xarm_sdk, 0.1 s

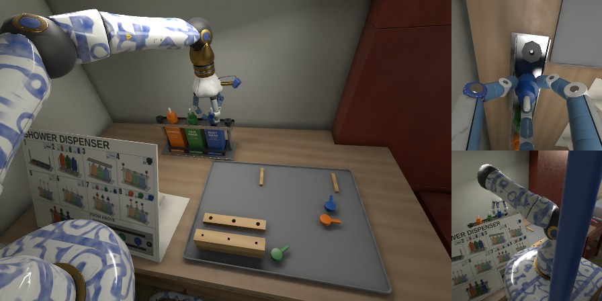R 638 -129 157, 1 0 -100, -91 41 -1, 30, tips 0 -23 146, 20 11 146, -20 11 146. Base. Camera 77 -324 538, 71 21 -68, 20 -98 -9
arm.set_servo_cartesian([637.7, -129.1, 156.6, -179.5, 0.1, -114.0])
arm.set_gripper_position(178)
arm.move_thumb(0.0, -22.7, 146.1)
arm.move_index(20.2, 11.3, 146.4)
arm.move_middle(-20.1, 11.0, 146.1)
base.move(0.0, 0.0, 0.0)

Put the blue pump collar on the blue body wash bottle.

arm.set_servo_cartesian([637.7, -128.2, 157.6, -179.5, 0.1, -113.6])
arm.set_gripper_position(102)
arm.move_thumb(0.0, -23.7, 146.2)
arm.move_index(21.3, 11.3, 146.4)
arm.move_middle(-21.1, 11.1, 146.2)
base.move(0.0, 0.2, 0.0)
